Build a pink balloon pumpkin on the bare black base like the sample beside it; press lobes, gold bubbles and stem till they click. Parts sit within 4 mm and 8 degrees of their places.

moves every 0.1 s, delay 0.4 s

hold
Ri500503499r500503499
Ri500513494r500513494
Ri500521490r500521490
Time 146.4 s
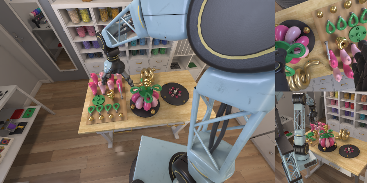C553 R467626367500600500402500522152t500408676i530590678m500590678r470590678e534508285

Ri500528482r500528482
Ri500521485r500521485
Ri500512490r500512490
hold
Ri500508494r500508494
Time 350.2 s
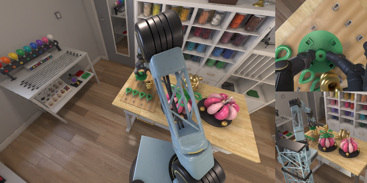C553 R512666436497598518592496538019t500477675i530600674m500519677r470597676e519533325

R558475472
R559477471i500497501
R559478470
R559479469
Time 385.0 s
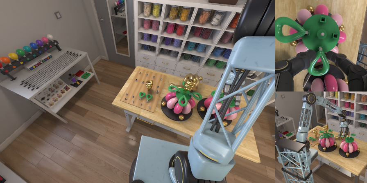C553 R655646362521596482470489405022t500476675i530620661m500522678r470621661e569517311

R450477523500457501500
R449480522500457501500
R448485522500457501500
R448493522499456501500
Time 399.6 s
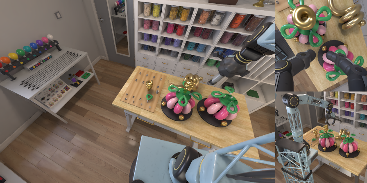C553 R603610358496597524570486570023t500476676i530624657m500522678r470625657e553500247

R445533517501469503500
R449540516501470502500
R454547514501471502500
R458552513501472502500
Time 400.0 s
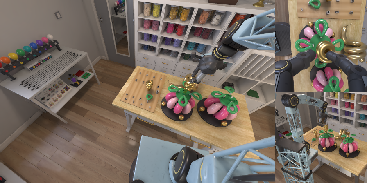C553 R577613364484597520531486594023t500476676i530624657m500522678r470625657e555500251

R461555513500472503500
R463556513500472503500
R466555512500472502500e522517561
R469554511501473502500e521521561
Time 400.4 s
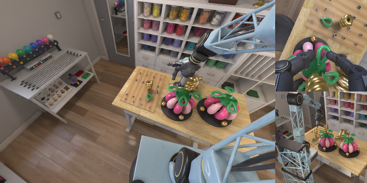C553 R559627369476596513494485599023t500476676i530624657m500522678r470625657e559501262

R471553510501474502500
R473553509500474502500
R473553509500474502500
R475554508500475501500
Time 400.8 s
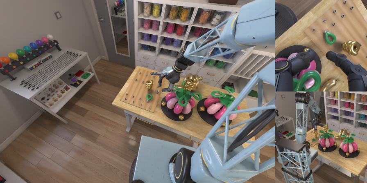C553 R541652374470595500451485586023t500476676i530624657m500522678r470625657e569508292

R478553507500478501500
R483549505500483501500
R489540503500488501500
R495527502501494500500
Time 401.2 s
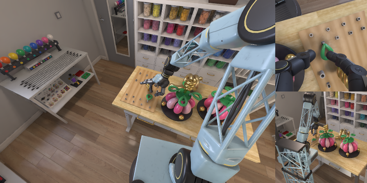C553 R530674378469594488423483562023t500476676i530624657m500522678r470625657e573522318

R497516500501498500500
hold
hold
hold
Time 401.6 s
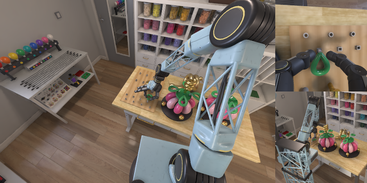C553 R524691379472594480412483544023t500476676i530624657m500522678r470625657e573532332

hold
R500506501
R500512501500501500500t500501500m500499500
R499515501t500504500m500496500
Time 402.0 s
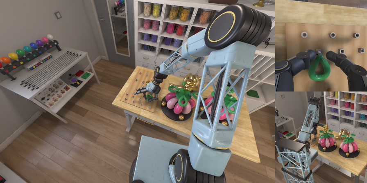C553 R523696380472594480411482542023t500476676i530624657m500522678r470625657e573535335

R499514500
R500509499t500504500m500496500
Rt500504500m500496500
Rt500504500m500496500
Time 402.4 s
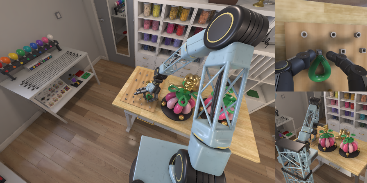C553 R523698380472594481411483542023t500476676i530624657m500521678r470625657e573537336

Rt500504500m500496500
Rt500504500m500496500
Rt500504500m500496500
R500500500t500499500m500499500
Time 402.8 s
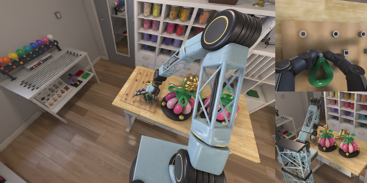C553 R523702380472594481411483543014t500480675i530624657m500517678r470625657e573539339

Rt500503499i500498502m500494498r500499501
Rt500505498i500493506m500490496r500494505
Rr500492507
R500499500t500507498i500492506m500490496r500492507
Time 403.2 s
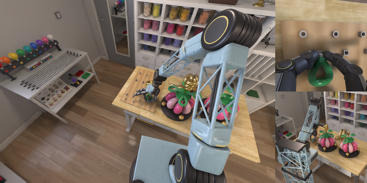C553 R523702380472594481411482543007t500483676i530624657m500514678r470625657e573539339

R500494500t500507497i500492506r500492506
R500488500i500492506m500490496r500492506
R501481500500501500500t500507497i500492505r500493505
R502474500i500492505r500492505
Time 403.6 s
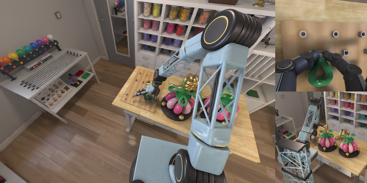C553 R523702380472594481411483543005t500484676i530619662m500512678r470619662e573539339

R506462500500503500500t500504499i500492505m500493497r500495503
R510450499500506500500i500492504r500496502
R517441499500510500500t500505498m500491496r500496502
R523437501500512500500t500507498i500495502m500490496r500495503
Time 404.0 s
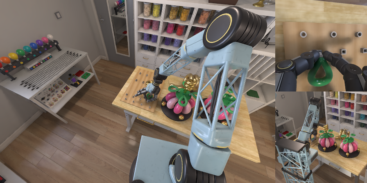C553 R523696380472594481412483544004t500485675i530609669m500512678r470610669e573534334

R528437503500514500500t500508497i500495502m500488495r500494503
R532439504499516500500t500509496i500495502m500486494
R536442506499516500500t500510496m500485493
R540444509500515500500t500511496m500484493r500497501
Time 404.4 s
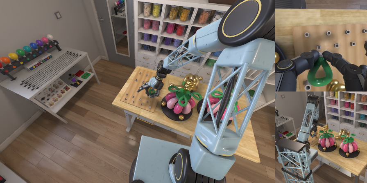C553 R528675380471594485417482552004t500484675i530600674m500512677r470604672e574520316

R544447511500515500500t500510496r500497501
R546450513500514500500r500497501
R550456514499513500500
R555461513499513500500
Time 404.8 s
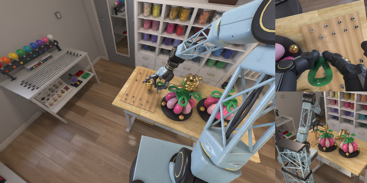C553 R540653382468594491428482567003t500485675i530595676m500512677r470599675e573512300

R561468509500513500500
R564474503500514499500
R566481496500515499500
R567488490500515499500
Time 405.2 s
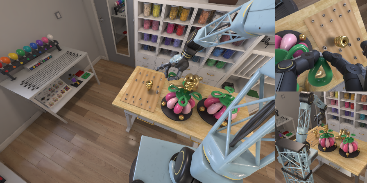C553 R558632387467594498443482580003t500485675i530595676m500512677r470596676e573508289

R567493483500515499500
R566496479500515499500t500509496m500486494r500499500
R565497476500515499500t500508497m500487495
R564498475500515499500t500506498m500489496
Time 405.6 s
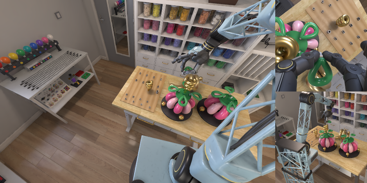C553 R588620388468595506463482591003t500485675i530595676m500512677r470595676e577507283

R563499473500515499500t500505498m500491497
R562502472500515499500t500504498m500492497
R561508471499515499500m500493497
R560515472499515499500i500501500r500501500
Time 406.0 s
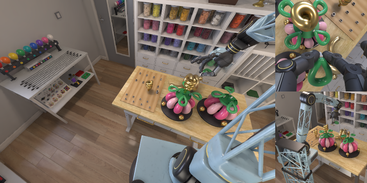C553 R612618381470595512481482596003t500485675i530595676m500512677r470594676e580506280

R557524473500516499500t500505498m500491496
R554531473500517499500t500507498m500490496
R550538474499517498500t500508497i500499500m500488495
R547541477499516498500t500509496m500486494
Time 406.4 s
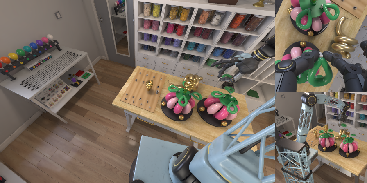C553 R641620368474595518505482598004t500485675i530595676m500512678r470594676e588508278

R540541481500514498500t500510496m500485493r500499500
R533536484500511499500m500484493
R521527490500508499500
R511518495
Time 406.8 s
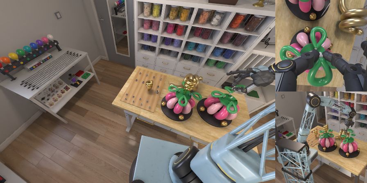C553 R664633358480595523528483595003t500485675i530595676m500512677r470595676e598512281

R503509498500502499500
Rt500507498i500499501m500489496
Rt500504499m500494498
Ri500501500r500501500
